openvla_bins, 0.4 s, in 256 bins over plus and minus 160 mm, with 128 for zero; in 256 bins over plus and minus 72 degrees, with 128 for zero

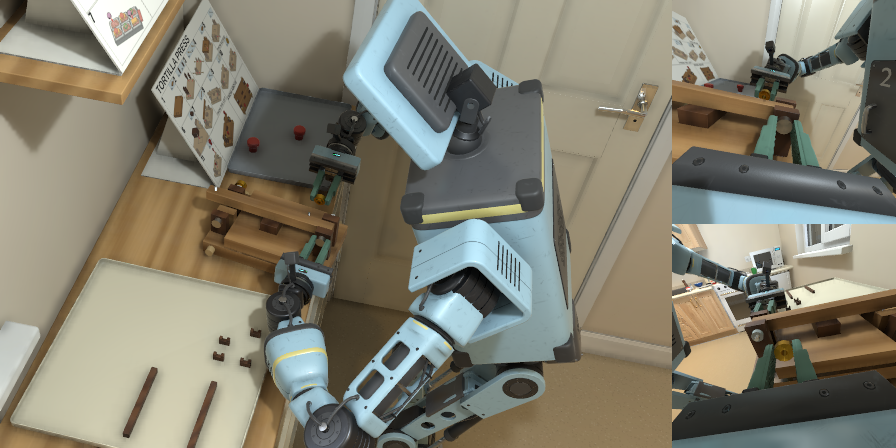R -33 -62 1872, -32 79 -53, -95 -29 13, 24. L -35 43 1771, 32 -65 69, 94 30 -16, 21. Base. Camera 1380, 10 -70 -71

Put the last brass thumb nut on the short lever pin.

156 141 119 111 125 131 0 128 128 128 128 128 128 0 128 128 128
